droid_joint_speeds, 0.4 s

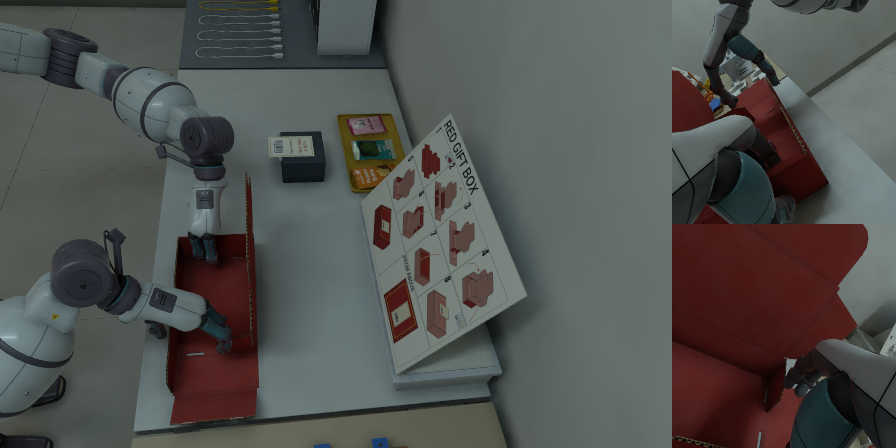R joints 37 25 -23 121 3 -93 42, 653 -181 83, 6 -1 -100, 97 -23 6, 99, tips 21 -1 153, 30 118 155, 6 118 155. L joints 68 36 -58 93 84 -68 -49, 669 58 35, 0 0 -100, 1 100 0, 8, tips 22 -48 149, 29 -77 153, 6 -77 153. Torso joints 490. Base. Camera 800 -627 953, 14 62 -77, 99 -13 8

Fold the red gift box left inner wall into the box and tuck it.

[0.00, 0.00, 0.00, 0.00, 0.00, 0.00, 0.00, 0.16, 0.000, 0.000, 0.000, 0.000, 0.000, 0.000, 0.000, 0.000, 0.000, 0.00, 0.00, 0.00, 0.00, 0.00, 0.00, 0.00, 1.00, 0.000, -0.004, -0.001, 0.001, 0.006, -0.001, 0.000, 0.003, -0.002, 0.000, 0.000, 0.000, 0.000]
